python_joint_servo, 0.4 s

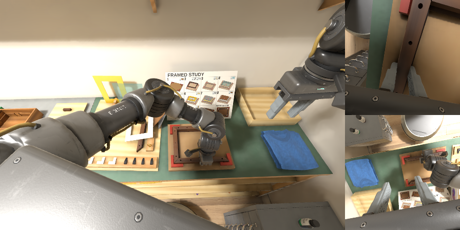R joints 133 24 -114 117 -68 32 157, 450 -170 462, 0 0 -100, -42 91 0, 50. L joints 70 -6 -112 77 -67 -15 106, 428 -21 44, 0 0 -100, 92 38 0, 23. Torso joints 834. Base. Head 20 52. Camera 121 26 763, 58 21 -79, 34 -94 0
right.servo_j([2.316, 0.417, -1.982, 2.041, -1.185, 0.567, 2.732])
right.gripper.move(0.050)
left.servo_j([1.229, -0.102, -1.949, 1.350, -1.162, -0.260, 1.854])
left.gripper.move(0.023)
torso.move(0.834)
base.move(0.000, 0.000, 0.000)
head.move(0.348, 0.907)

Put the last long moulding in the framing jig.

left.servo_j([1.229, -0.102, -1.950, 1.349, -1.162, -0.259, 1.853])
left.gripper.move(0.034)
head.move(0.347, 0.907)
